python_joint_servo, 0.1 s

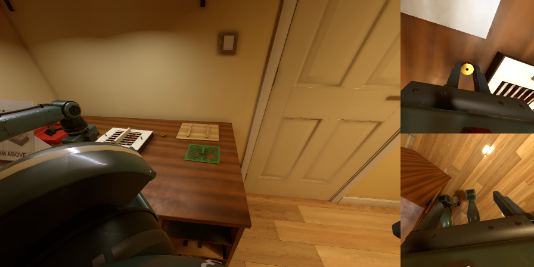R joints 111 45 -89 114 -70 98 -110, 384 -162 167, 0 0 -100, 0 -100 0, 110. L joints 81 134 -92 94 95 -82 92, 67 674 20, 0 0 -100, 74 67 0, 27. Torso joints 247. Base. Head 45 34. Camera 92 63 413, 59 58 -56, 71 -71 0
right.servo_j([1.938, 0.790, -1.554, 1.991, -1.219, 1.714, -1.911])
right.gripper.move(0.110)
left.servo_j([1.420, 2.330, -1.606, 1.638, 1.664, -1.423, 1.602])
left.gripper.move(0.027)
torso.move(0.247)
base.move(0.000, 0.000, 0.000)
head.move(0.784, 0.595)

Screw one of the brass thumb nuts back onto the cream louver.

left.servo_j([1.407, 2.335, -1.572, 1.640, 1.675, -1.447, 1.602])
left.gripper.move(0.020)
